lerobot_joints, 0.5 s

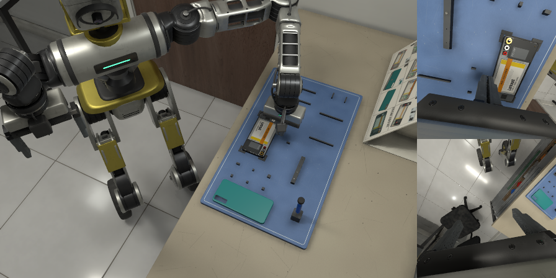R joints 155 36 -120 94 -41 101 -131, 359 -183 381, 0 0 -100, 0 100 0, 110. L joints 70 87 -78 115 -95 83 -21, 348 397 45, 1 0 -100, -77 -64 0, 3. Torso joints 344. Base. Camera 910 -45 1059, -52 19 -83, 40 92 -4
{"right_j1.pos": 155.0, "right_j2.pos": 36.4, "right_j3.pos": -120.4, "right_j4.pos": 94.4, "right_j5.pos": -40.5, "right_j6.pos": 101.1, "right_j7.pos": -131.2, "right_grip.pos": 100, "left_j1.pos": 70.4, "left_j2.pos": 86.6, "left_j3.pos": -78.4, "left_j4.pos": 115.4, "left_j5.pos": -94.6, "left_j6.pos": 83.0, "left_j7.pos": -21.3, "left_grip.pos": 3, "t1.pos": 343.7, "forward.pos": 0.0, "left.pos": 0.0, "turn_left.pos": 0.0}

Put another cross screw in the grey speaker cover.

{"right_j1.pos": 155.1, "right_j2.pos": 36.2, "right_j3.pos": -120.4, "right_j4.pos": 94.0, "right_j5.pos": -40.5, "right_j6.pos": 101.4, "right_j7.pos": -131.4, "right_grip.pos": 100, "left_j1.pos": 71.7, "left_j2.pos": 103.5, "left_j3.pos": -84.1, "left_j4.pos": 133.0, "left_j5.pos": -95.2, "left_j6.pos": 78.2, "left_j7.pos": -19.6, "left_grip.pos": 0, "t1.pos": 341.7, "forward.pos": -0.1, "left.pos": 0.0, "turn_left.pos": 0.0}
